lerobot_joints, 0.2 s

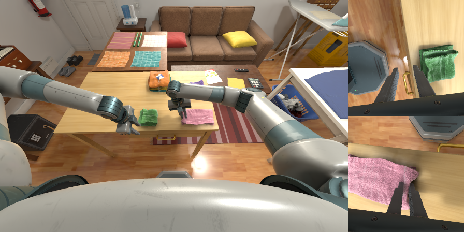R joints 63 16 -87 94 61 -102 78, 545 -68 778, 0 -26 -96, -1 96 -26, 14. L joints 92 48 -125 139 55 -63 9, 417 209 844, 14 -11 -98, 99 0 14, 39. Torso joints 733. Base. Head 0 57. Camera 125 2 1444, 54 0 -84, 0 -100 0
{"right_j1.pos": 62.9, "right_j2.pos": 15.7, "right_j3.pos": -86.9, "right_j4.pos": 94.3, "right_j5.pos": 60.5, "right_j6.pos": -102.4, "right_j7.pos": 77.9, "right_grip.pos": 11, "left_j1.pos": 92.2, "left_j2.pos": 48.4, "left_j3.pos": -125.1, "left_j4.pos": 138.9, "left_j5.pos": 54.8, "left_j6.pos": -62.7, "left_j7.pos": 9.1, "left_grip.pos": 30, "t1.pos": 732.7, "forward.pos": 0.0, "left.pos": 0.0, "turn_left.pos": 0.0, "pan.pos": 0.1, "tilt.pos": 57.3}

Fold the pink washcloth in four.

{"right_j1.pos": 62.7, "right_j2.pos": 15.8, "right_j3.pos": -87.0, "right_j4.pos": 94.0, "right_j5.pos": 60.4, "right_j6.pos": -102.2, "right_j7.pos": 77.7, "right_grip.pos": 6, "left_j1.pos": 92.3, "left_j2.pos": 48.4, "left_j3.pos": -125.1, "left_j4.pos": 138.9, "left_j5.pos": 54.8, "left_j6.pos": -62.6, "left_j7.pos": 9.0, "left_grip.pos": 30, "t1.pos": 732.7, "forward.pos": 0.0, "left.pos": 0.0, "turn_left.pos": 0.0, "pan.pos": 0.0, "tilt.pos": 57.2}
